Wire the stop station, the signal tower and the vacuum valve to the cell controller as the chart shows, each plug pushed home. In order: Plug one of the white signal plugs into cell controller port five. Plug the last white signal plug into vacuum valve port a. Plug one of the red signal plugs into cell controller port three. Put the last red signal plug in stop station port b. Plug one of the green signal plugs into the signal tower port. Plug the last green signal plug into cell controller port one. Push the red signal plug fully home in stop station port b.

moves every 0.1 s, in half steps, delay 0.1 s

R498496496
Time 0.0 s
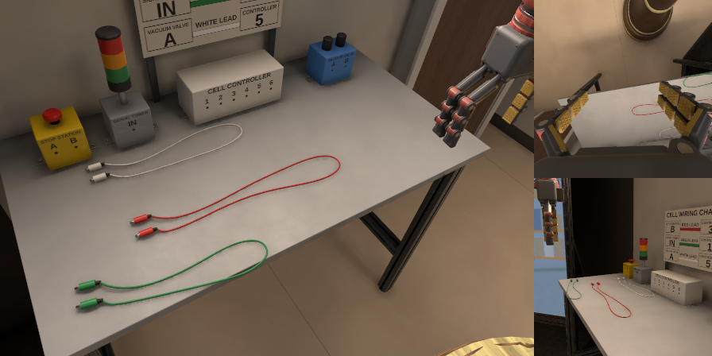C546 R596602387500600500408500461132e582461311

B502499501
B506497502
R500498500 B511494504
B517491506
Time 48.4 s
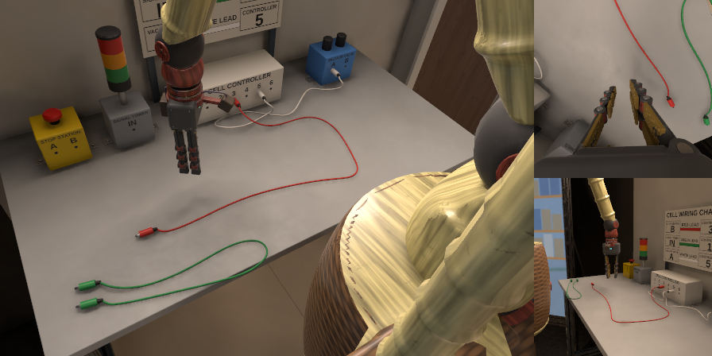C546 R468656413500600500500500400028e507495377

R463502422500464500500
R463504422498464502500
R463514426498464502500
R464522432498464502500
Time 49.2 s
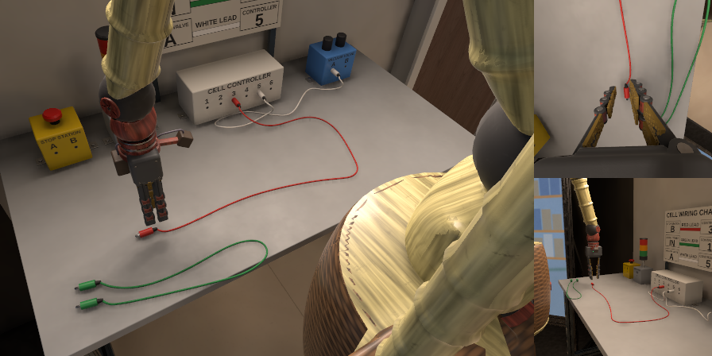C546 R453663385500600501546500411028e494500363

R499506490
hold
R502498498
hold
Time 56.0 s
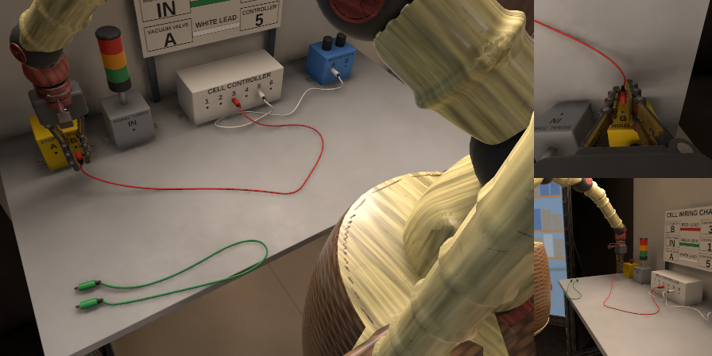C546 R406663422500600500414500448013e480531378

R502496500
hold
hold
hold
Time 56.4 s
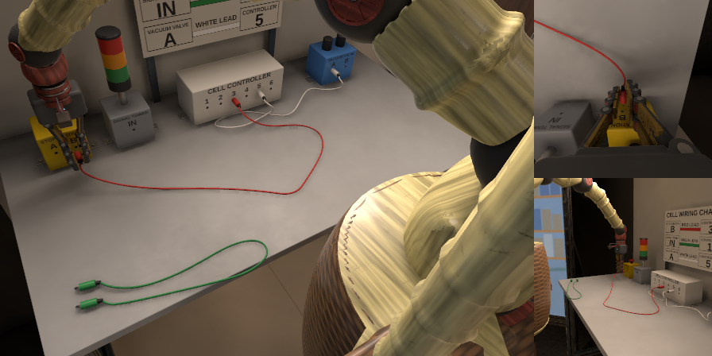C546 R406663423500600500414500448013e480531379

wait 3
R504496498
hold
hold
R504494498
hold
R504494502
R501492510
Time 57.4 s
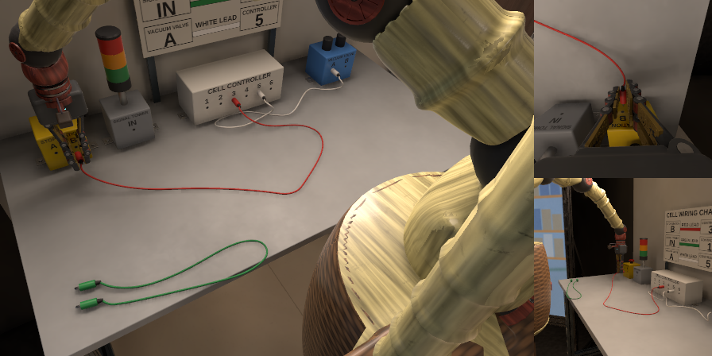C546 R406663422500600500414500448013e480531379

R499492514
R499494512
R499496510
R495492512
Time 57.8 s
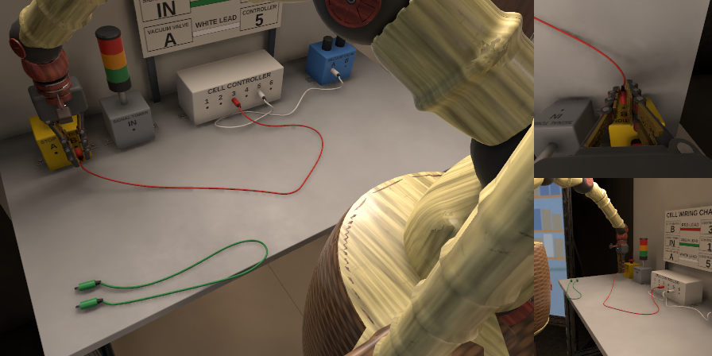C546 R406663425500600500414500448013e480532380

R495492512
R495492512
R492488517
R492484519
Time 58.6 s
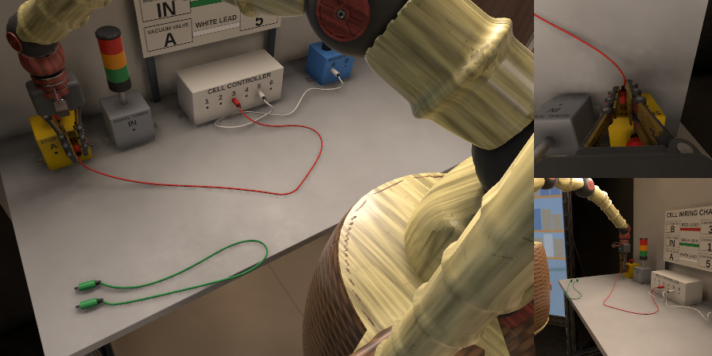C546 R404662428502600498415500448013e479537382

R504496500
R506496497
R507496495
hold
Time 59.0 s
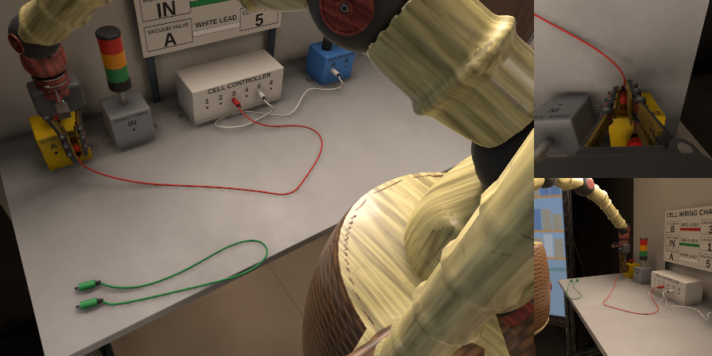C546 R404662428500600500415500448013e480534381

hold
hold
hold
hold
hold
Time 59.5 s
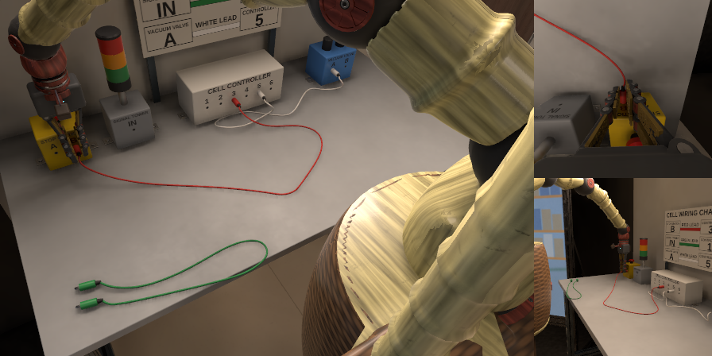C546 R404662428500600500415500448013e480534381

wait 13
R507496495
hold
hold
hold
hold
hold
hold
hold
hold
hold
hold
hold
hold
R507496495498500500515
hold
hold
hold
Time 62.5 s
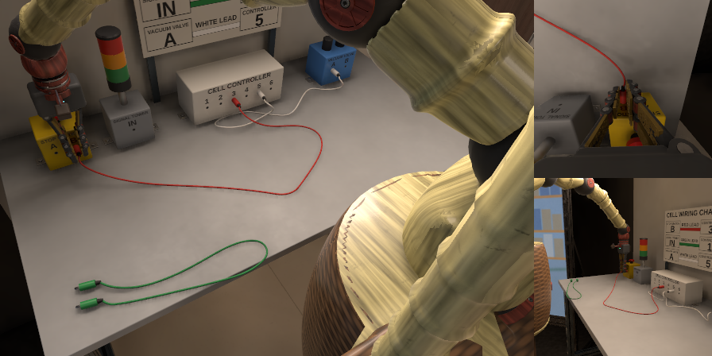C546 R404662428499600500415500448013e480533381

hold
hold
hold
hold
hold
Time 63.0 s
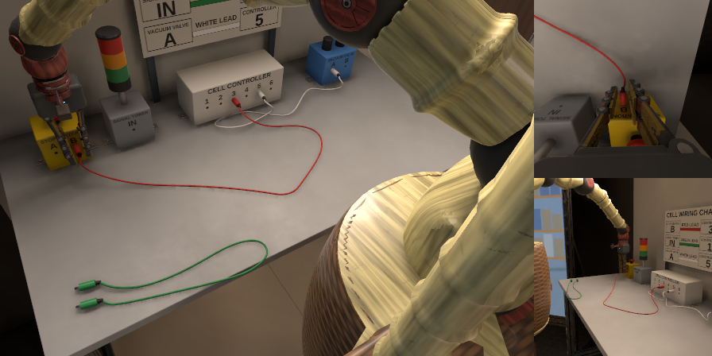C546 R404662427500600500415500448028e480534380

hold
R504494500
R509476493
R514458481
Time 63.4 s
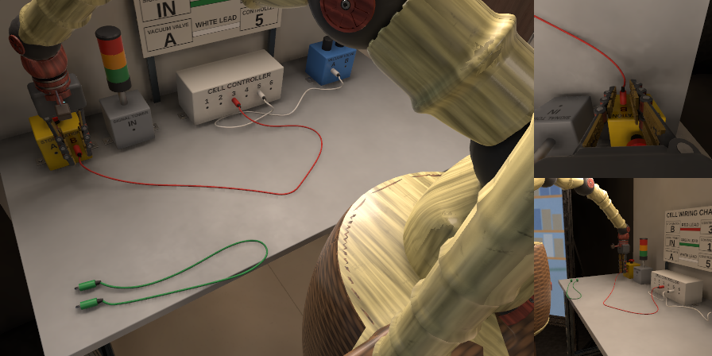C546 R405661427500600500414500448028e480532380

R524456460502492500500
R534472443500482500500
R537488433500472498500
R531494435500466498500
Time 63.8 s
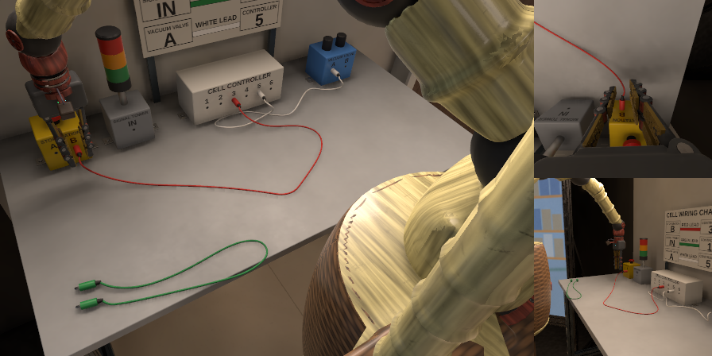C546 R410655416500600501421500438028e482520375

R526496436498464500500
R524496436498464500500
R526496436500464500500
R524496436500464498500
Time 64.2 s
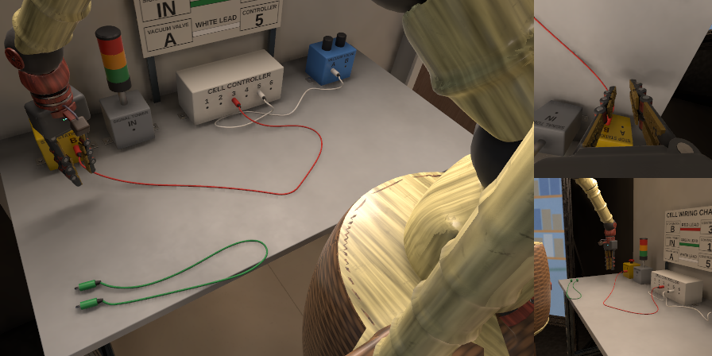C546 R415656403499600500440500420028e484512368

R524496436498464498500
R522496436498464500500
R525496434500464500500
R524496436500464500500
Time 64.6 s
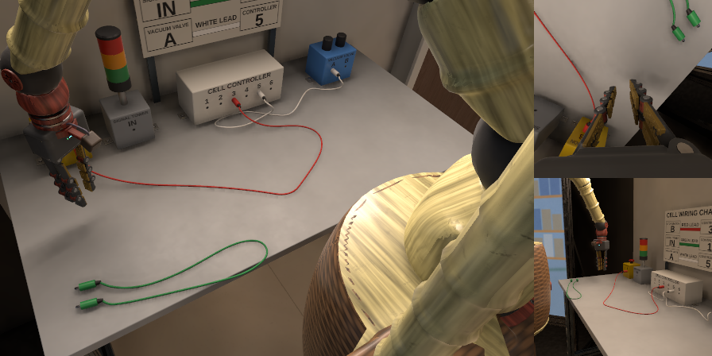C546 R419656389500600500464500407028e484507361

R524496436500464500500
R524496436498464500500
R524496436498466500500
R524500436498466500500
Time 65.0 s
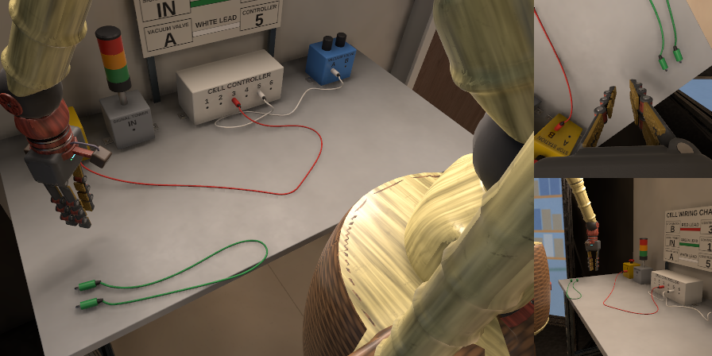C546 R424656376500600500489500401028e485503354

R524504436500464500500
R524508436500464500500
R524516438500464500500
R520522442500464500500
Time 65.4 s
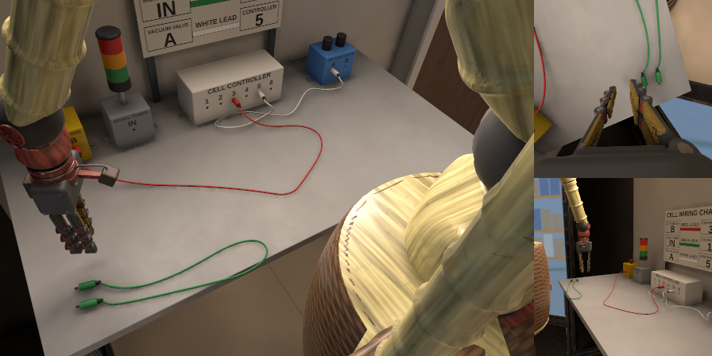C546 R428658362500600501515501401028e486501347

R519524452498468500500
R516522461498474500500
R511516473500484500500
R510512481
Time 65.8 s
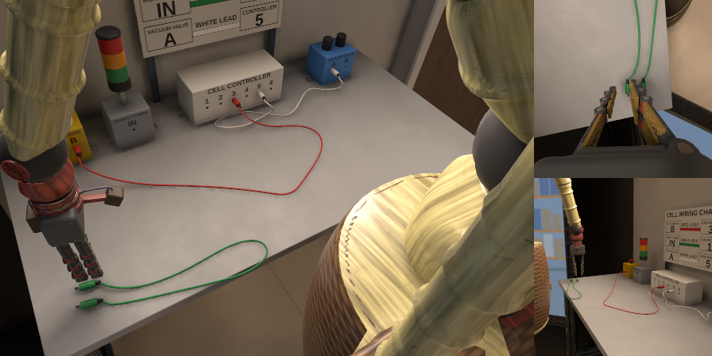C546 R430663354500600500534500406028e484504342

R507506491500498500500
R505502494
hold
hold
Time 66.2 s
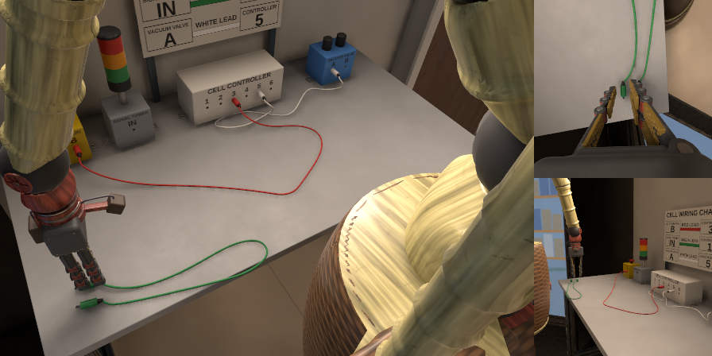C546 R431665352500600500535500406028e483505342

hold
R502510498
R500526496
R502534496
R500528498
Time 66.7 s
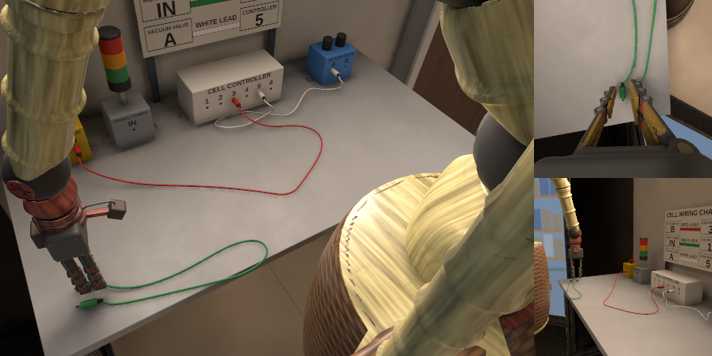C546 R431670352500600500535500406028e481509342

R502520498
R504510500
R504502500
hold
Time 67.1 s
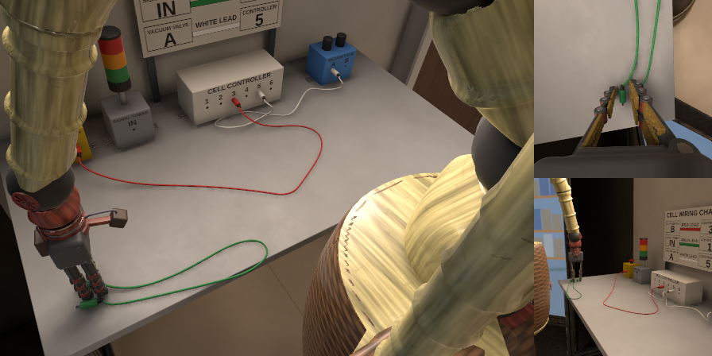C546 R431673352500600500535500406028e480511342

hold
R500496498500500500472
hold
R502496500
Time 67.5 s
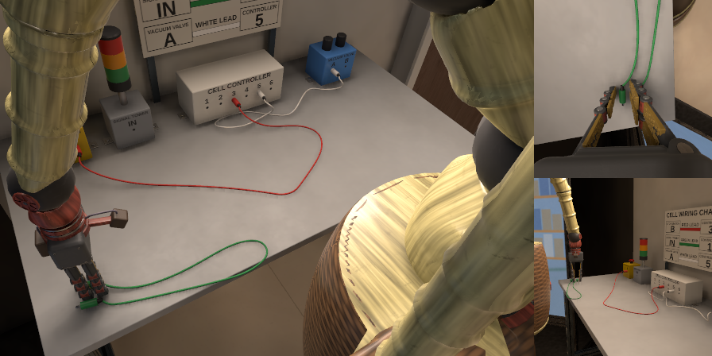C546 R430673352500600500535500406028e480511342

hold
hold
hold
hold
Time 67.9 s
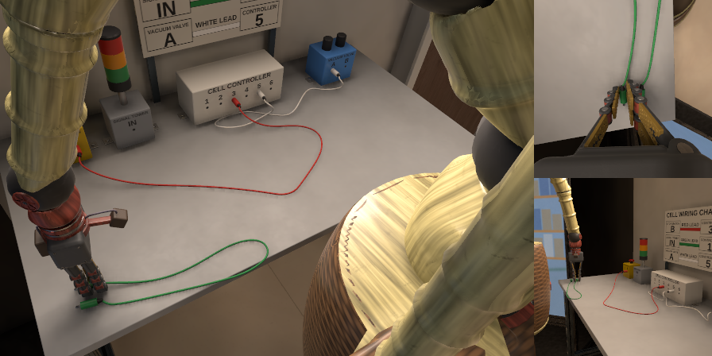C546 R431673352500600500535500406014e480511342

hold
R502494498
R502486498
R504476500
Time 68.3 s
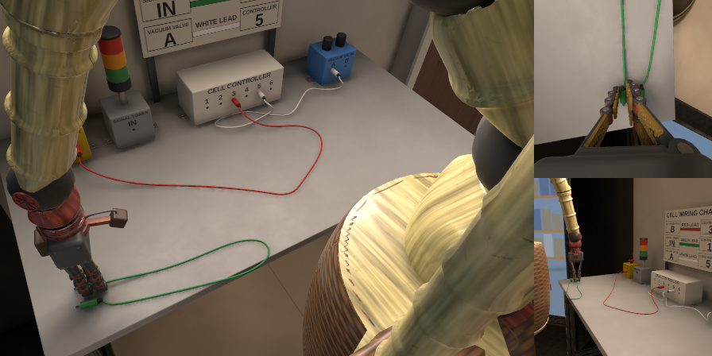C546 R431673352500600500535500406013e480511342

R504462500
R502454500
R502456498
R502466498
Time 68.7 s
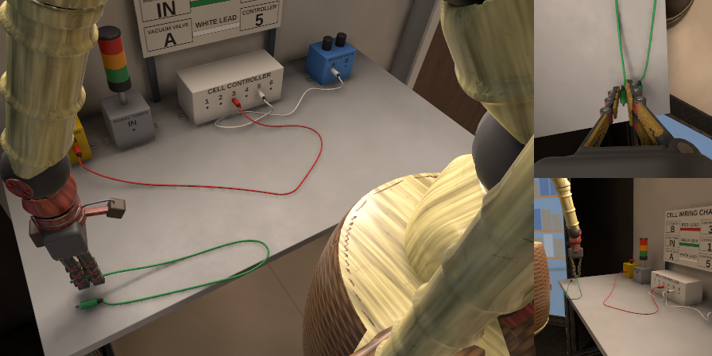C546 R431665352500600500535500406013e483505341

R502478498
R502486500
hold
hold
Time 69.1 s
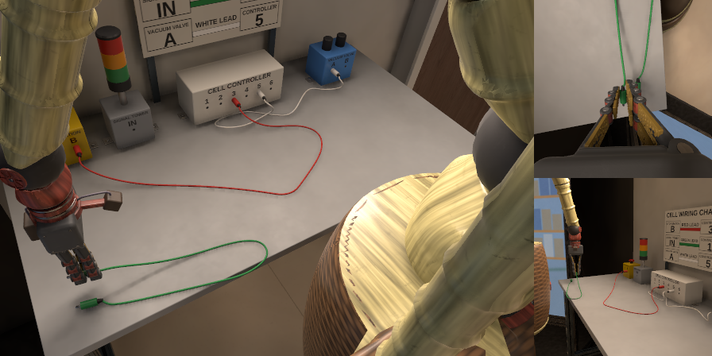C546 R430662352500600500535500406013e484503341

hold
R506492517498510500500
R511486535496520500500
R514480558492528499500
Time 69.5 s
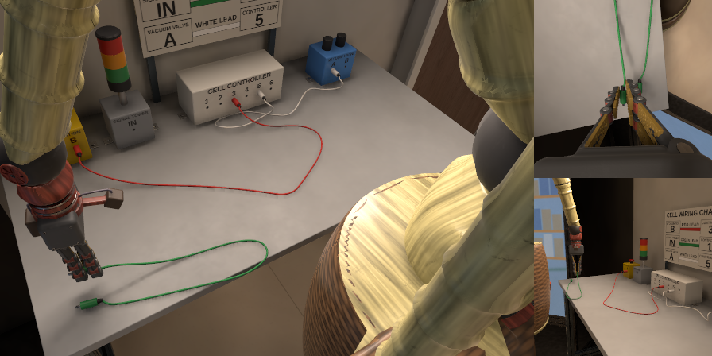C546 R431661355501600499528499404013e485502344

R517476572492534499500
R516476580492538499500
R516480578492538499500
R514484578492538499500
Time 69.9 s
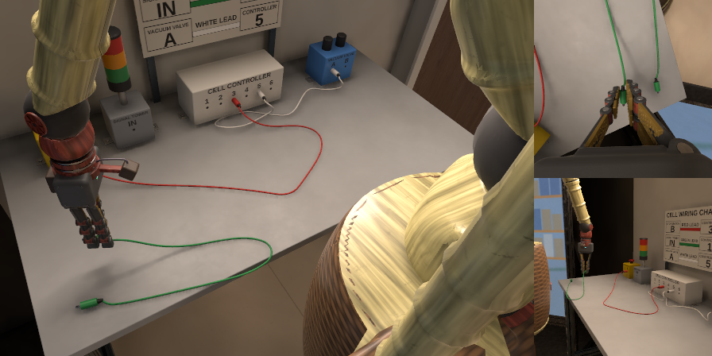C546 R434657372500600492502492400013e489500356

R514488578492538499500
R516492580492538501500
R518496580492536501500
R518496580494538503500
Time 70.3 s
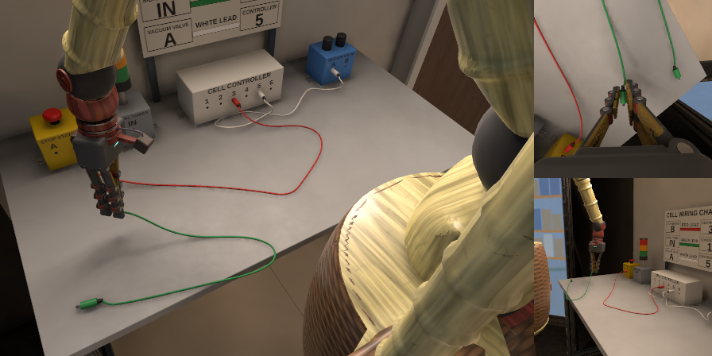C546 R437656388497599486475486404013e493502368

R516496580494538503500
R516498578494538503500
R516498580494538503500
R516498580493538505500
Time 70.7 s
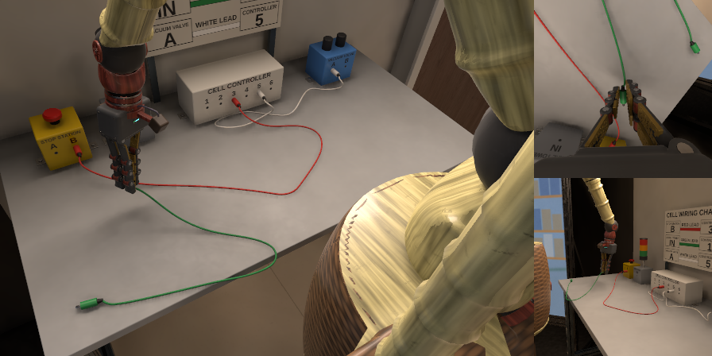C546 R440657405490598483450480416013e498504379

R516500580493538505500
R512502580495538506500
R504504581495538506500
R496508580495538508500
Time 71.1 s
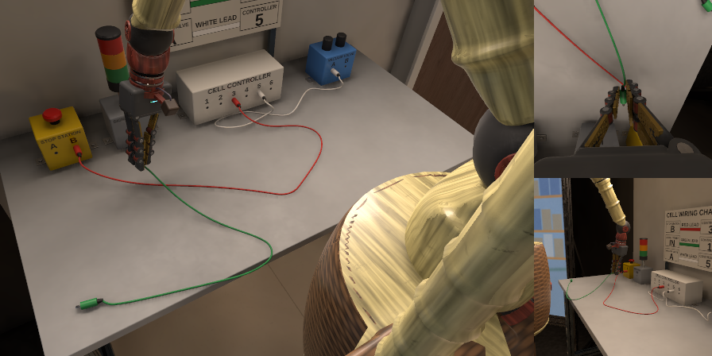C546 R442658423481597482429474434013e503508389

R488512577497536508500
R483514569497526506500
R480514556500516504500
R484510539
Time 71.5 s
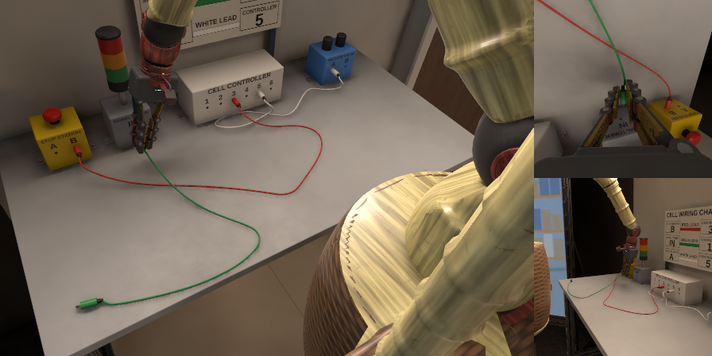C546 R439661438474595483419470450013e504516397

R488506523
R495500512
R500498504
R502496502
